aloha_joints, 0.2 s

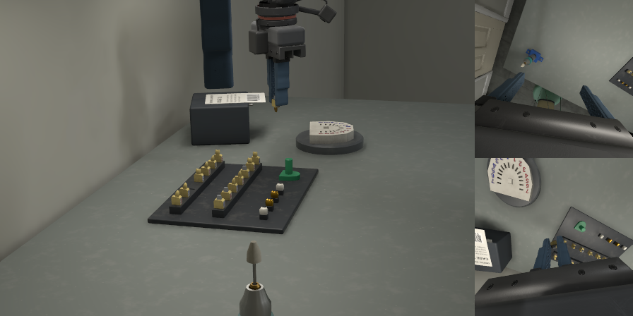R joints -32 115 18 105 107 -69 0, 688 -583 123, 0 0 -100, -38 93 0, 13. L joints 108 33 -90 97 -74 97 -115, 773 72 319, 0 0 -100, 0 -100 0, 110. Torso joints 606. Base. Camera 762 699 437, 0 -95 -31, -100 1 -4
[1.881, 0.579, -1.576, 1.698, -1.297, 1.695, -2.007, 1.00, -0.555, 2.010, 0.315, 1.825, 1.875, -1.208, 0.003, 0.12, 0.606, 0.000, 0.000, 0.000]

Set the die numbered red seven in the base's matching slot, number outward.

[1.881, 0.580, -1.577, 1.697, -1.297, 1.696, -2.007, 1.00, -0.443, 1.941, 0.231, 1.850, 1.829, -1.255, 0.135, 0.00, 0.606, 0.000, 0.000, 0.000]
